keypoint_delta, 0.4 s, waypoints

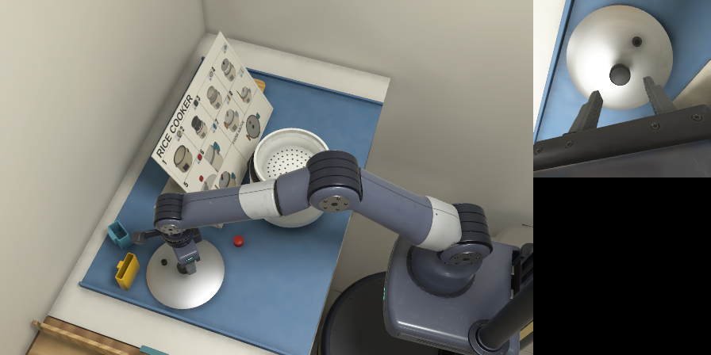R -189 1246 561, 0 100 2, -44 -1 90, 61. Base. Camera 2199, 0 85 53, 100 0 0

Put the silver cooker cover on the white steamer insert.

R491507496498499500498499500 B500500500
